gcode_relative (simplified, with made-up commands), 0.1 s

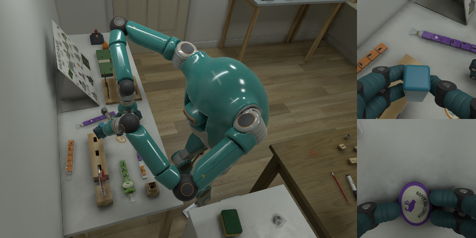R 373 -215 4, -1 0 -100, -98 19 1, 28, tips 0 -24 129, 12 20 131, -12 21 131. L 524 -122 141, 23 -66 -71, -94 -33 0, 17, tips 0 17 145, 12 -17 146, -12 -17 146. Base. Camera 714 620 1040, -42 -53 -74, -85 51 11

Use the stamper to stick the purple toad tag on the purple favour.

T1 G91 G1 X4.0 Y-2.5 Z8.0 A0.0 B0.0 C4.7 S12.9
T1 M100 (index) 0.0 -1.1 -0.2
T1 M100 (middle) 0.0 -1.1 -0.2
T2 G91 G1 X-0.6 Y22.5 Z3.6 A0.2 B0.1 C2.2 S2.8
